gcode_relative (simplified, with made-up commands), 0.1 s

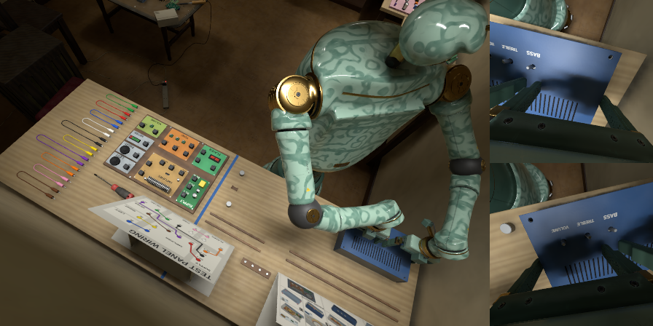R 379 59 82, 11 6 -99, 61 78 12, 110. L 471 179 85, -4 -12 -99, 62 78 -12, 110. Base. Camera 464 -503 1034, -42 17 -89, 20 98 10

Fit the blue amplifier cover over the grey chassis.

T1 G91 G1 X-1.2 Y-1.2 Z1.9
T2 G91 G1 X1.5 Y1.4 Z2.4
